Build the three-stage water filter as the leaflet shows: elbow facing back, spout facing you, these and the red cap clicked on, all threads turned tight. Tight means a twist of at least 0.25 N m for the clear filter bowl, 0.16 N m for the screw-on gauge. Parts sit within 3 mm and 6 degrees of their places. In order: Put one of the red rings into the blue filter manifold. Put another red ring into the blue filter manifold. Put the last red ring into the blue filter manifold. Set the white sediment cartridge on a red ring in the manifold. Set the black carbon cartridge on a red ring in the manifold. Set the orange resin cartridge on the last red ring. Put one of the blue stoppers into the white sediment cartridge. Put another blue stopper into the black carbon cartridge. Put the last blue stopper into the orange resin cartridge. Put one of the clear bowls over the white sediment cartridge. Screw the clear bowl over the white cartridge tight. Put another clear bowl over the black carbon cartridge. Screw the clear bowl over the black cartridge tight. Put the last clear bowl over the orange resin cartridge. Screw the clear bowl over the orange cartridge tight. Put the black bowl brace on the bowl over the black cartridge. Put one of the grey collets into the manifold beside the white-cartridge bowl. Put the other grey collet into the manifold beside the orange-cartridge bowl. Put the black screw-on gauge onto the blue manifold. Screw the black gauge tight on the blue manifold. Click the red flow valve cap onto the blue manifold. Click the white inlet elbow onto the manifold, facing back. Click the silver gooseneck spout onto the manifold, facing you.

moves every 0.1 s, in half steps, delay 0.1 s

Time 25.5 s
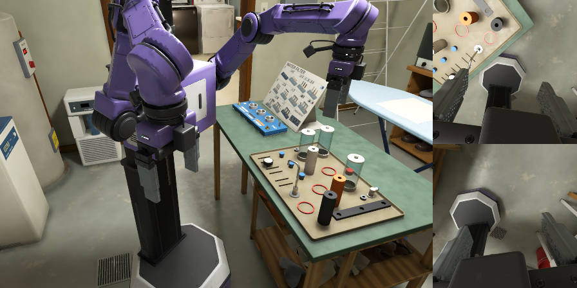C530 R481582355500600500443500418094e452519433 L577577425500600500443500418094e533537494

hold
hold
hold
L514522530500488500476
L533548560500476500500
L549570590500464500500
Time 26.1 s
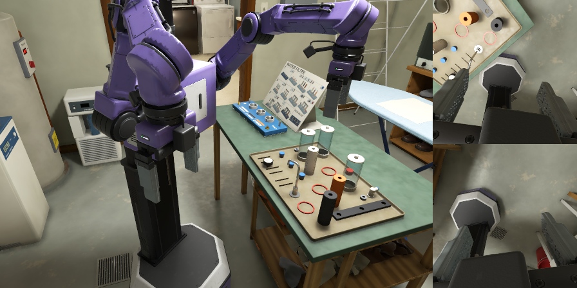C530 R481582354500600500443500418094e452519433 L578577425500600500444500417079e533537495

L556578603500460500500
L557580609500458500500
L557582609500458500500
L557582607500458500500
L557582607500458500500
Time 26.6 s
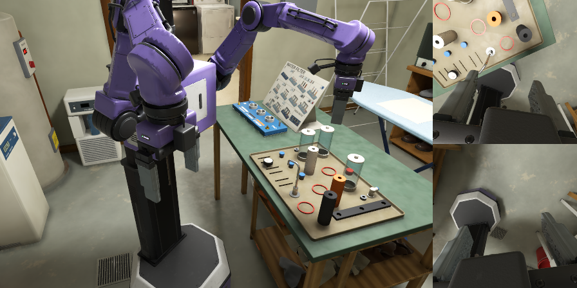C530 R481582355500600500443500418094e452519433 L590595448500600500472500404070e534529510

L557582609500458500500
L557582609500458500500
L557582609500458500500
L557584609502458500500
L557584609502456500500
